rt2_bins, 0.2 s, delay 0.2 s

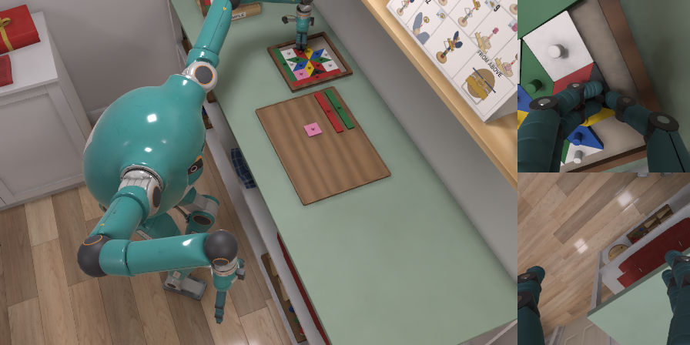R 407 -452 247, 0 0 -100, 0 100 0, 126, tips 0 -75 146, 12 74 147, -12 74 147. L 346 706 34, 0 0 -100, -11 99 0, 2, tips 0 10 146, 12 -10 146, -12 -9 146. Base. Camera 620 -884 1443, -16 54 -82, 96 26 -1

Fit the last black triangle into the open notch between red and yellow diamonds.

0 128 128 128 128 128 128 0 128 128 128 128 128 128 128 128 128 128 128 128 128 128 128 226 128 129 128 128 127 128 128 127 128 128 128 128
